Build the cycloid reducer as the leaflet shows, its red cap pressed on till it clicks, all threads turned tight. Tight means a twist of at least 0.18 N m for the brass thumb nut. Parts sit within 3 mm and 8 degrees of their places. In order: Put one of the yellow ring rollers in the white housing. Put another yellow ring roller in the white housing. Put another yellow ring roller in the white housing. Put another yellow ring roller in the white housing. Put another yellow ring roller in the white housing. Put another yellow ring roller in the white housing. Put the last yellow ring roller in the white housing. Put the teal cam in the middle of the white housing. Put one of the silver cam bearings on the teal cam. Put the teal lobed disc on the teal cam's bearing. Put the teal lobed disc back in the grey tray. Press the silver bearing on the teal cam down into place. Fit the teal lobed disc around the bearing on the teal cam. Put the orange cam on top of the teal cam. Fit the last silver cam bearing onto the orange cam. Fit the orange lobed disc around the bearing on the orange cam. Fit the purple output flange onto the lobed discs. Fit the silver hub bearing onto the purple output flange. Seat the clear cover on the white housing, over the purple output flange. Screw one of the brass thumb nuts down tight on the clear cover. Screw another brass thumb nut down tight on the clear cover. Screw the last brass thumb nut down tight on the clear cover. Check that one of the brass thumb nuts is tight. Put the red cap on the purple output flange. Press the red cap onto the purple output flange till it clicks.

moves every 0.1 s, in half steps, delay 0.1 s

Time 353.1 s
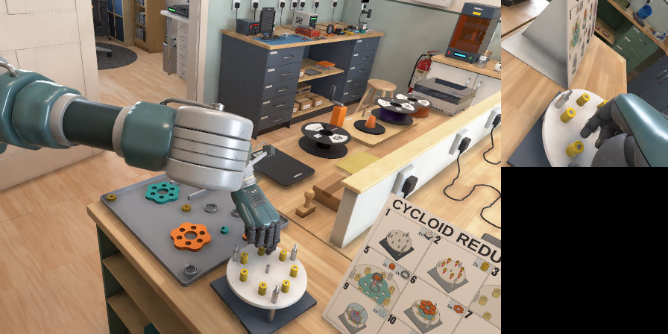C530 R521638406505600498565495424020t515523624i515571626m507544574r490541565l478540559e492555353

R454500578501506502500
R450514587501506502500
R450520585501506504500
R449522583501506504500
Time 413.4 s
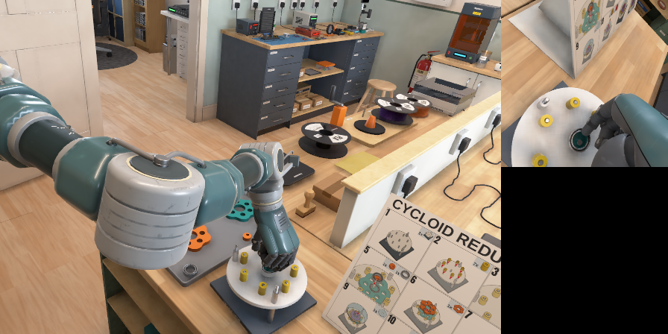C530 R524637393476595520573531439027t515517625i515575625m507543574r490540566l478539560e480560327

Ri500503501
hold
Ri500503500
R496502499
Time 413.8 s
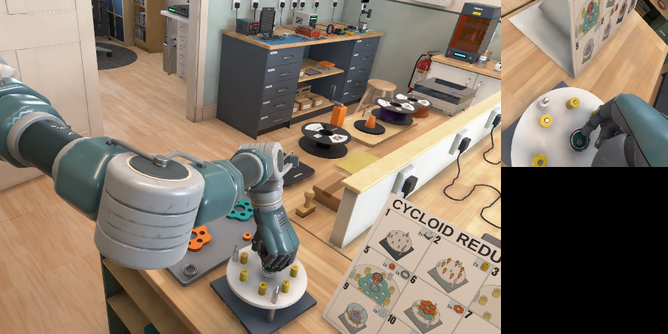C530 R524637393476595520573531439027t515517625i515575626m507543574r490540566l478539560e480560327

R496504499i500504500
R494506498
R494506498
R494506498
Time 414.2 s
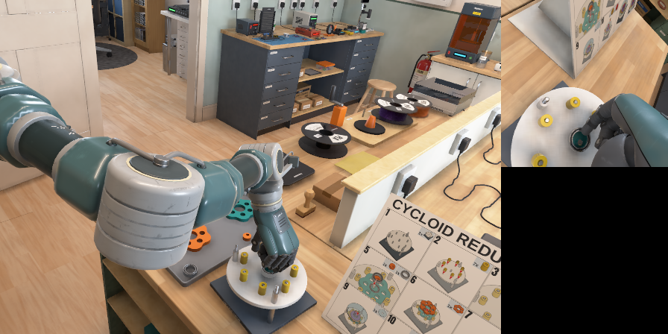C530 R524637393477595520573531439028t515517625i515576625m507543574r490540566l478539560e480560327

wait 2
Ri500500501
Ri500500501
R496498499i500499500
R496496499
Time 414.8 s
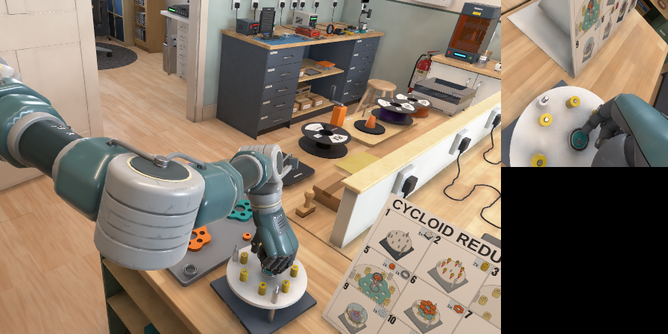C530 R524638393476595520573531439028t515517625i515578626m507543574r490540566l478539560e480560327

R496486501i500500499
R498470501
R496470501
R496482501
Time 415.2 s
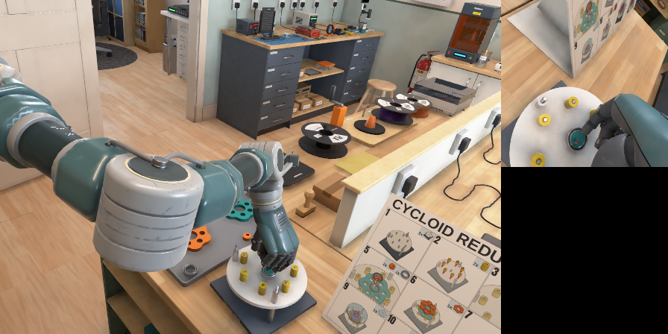C530 R524635393476595520573531439028t515517625i515577625m507543574r490540566l478539560e479560326

hold
hold
Ri500499500
R494504500
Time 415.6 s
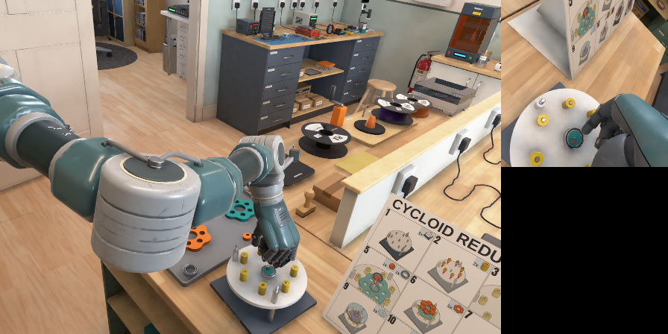C530 R524633393476595520573531439028t515517625i515577625m507543574r490540566l478539560e479560326

R490514499
R487520500
R490520499
R494516500
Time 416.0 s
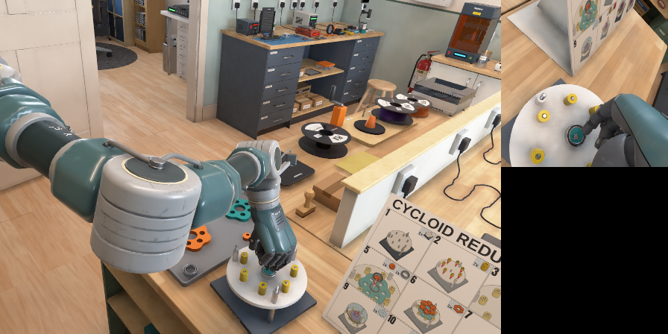C530 R522636393476595520573531439028t515517625i515576625m507543574r490540566l478539560e479560326

R498510501
R498504501
R498502501
hold
R499500502i500501501
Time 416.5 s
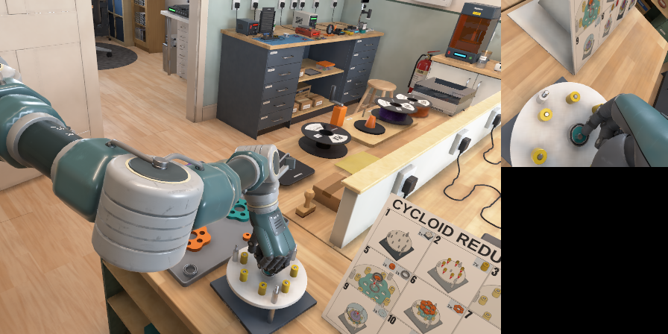C530 R522638393476595520573531439027t515517625i515576625m507543574r490540566l478539560e479560327

hold
hold
R498498499i500503500
R498496499
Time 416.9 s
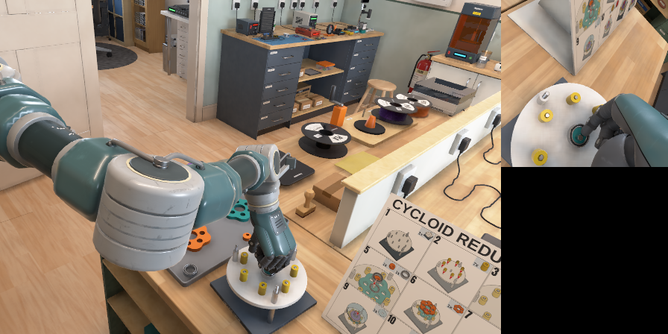C530 R523638393476595520573531439027t515517625i515575626m507543574r490540566l478539560e480560327

R498486499
R499472498
R499470498i500499500
hold
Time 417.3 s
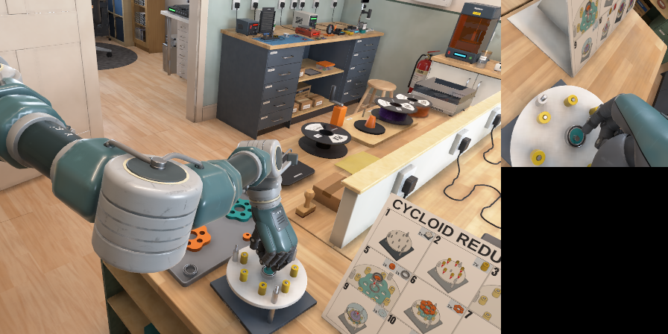C530 R523635393476595520573531439029t515517625i515578626m507543574r490540566l478539560e479560326

hold
hold
R496478513t500497500i500502500
R493462531499498498500t500492500i500508500
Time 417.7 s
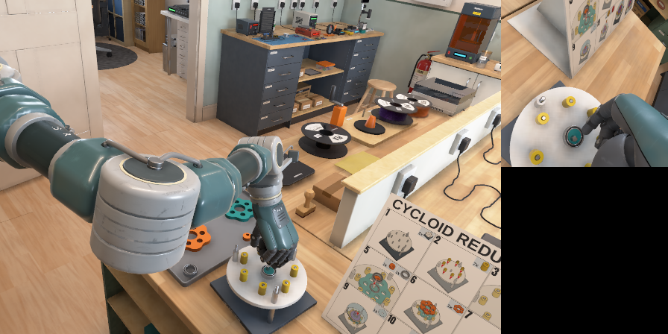C530 R523634393476595520573531439028t515517625i515577626m507543574r490540566l478539560e479560326

R487474565496496493500t500487500i500513500
R483502593493494490500t500483500i500516500
R483522610491492489500t500482499i500517499
R482530611491492489500t500483498i500516498
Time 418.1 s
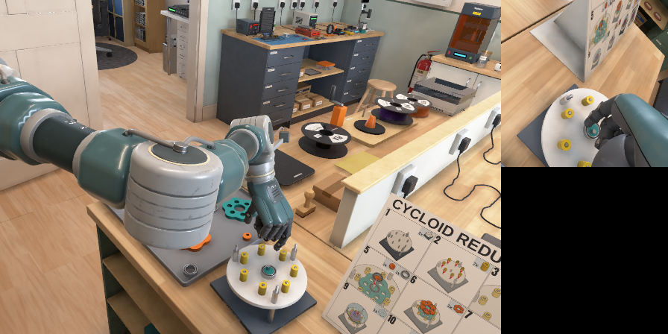C530 R521630407480597516576525441051t515502625i515593626m507543574r490540566l478539560e484559334

R481532609493494490500
R479532608493494490500
R479530608493494490500e527486627
R479530608493492488500t501500500e517486628
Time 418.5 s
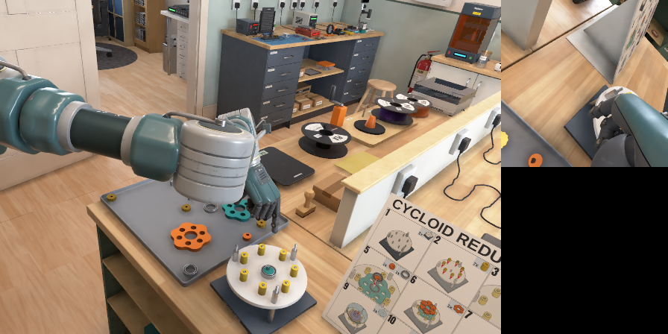C530 R518638430486599509581516443072t514488623i515606624m507543574r490540566l478539560e493562357

R483528610493492488500e506500629
R479534608493492490500e496524622
R481534607495494488500
R482536599495494488500
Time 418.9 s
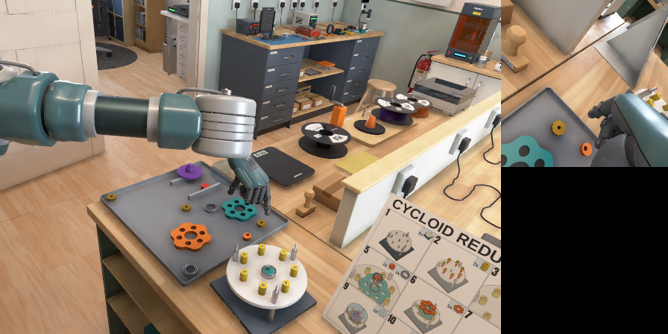C530 R514645452494600503584507447072t515488623i515606624m507543574r490540566l478539560e495562384

R484540575496496491500
R491542545497496495500
R494528519
hold
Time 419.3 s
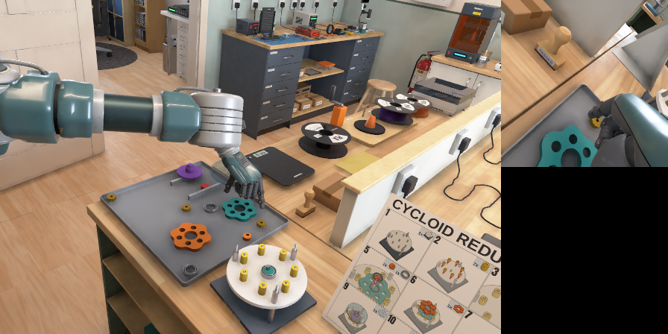C530 R512653466499600500586501449072t515488623i515606624m507543574r490540566l478539560e491568403

hold
R498498499
hold
hold
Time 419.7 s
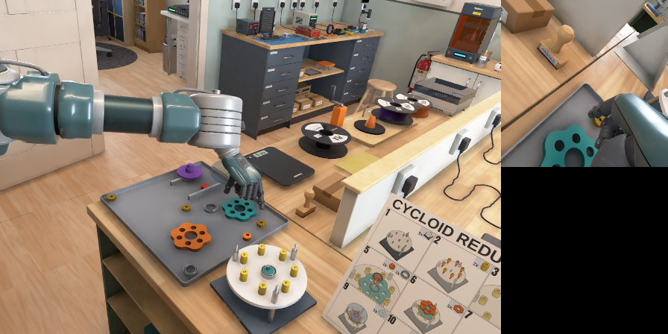C530 R512654466499600500586501449072t515488623i515606624m507543574r490540566l478539560e490569404

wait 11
R496502499
R496516499501500498500
R496530499
R498532501
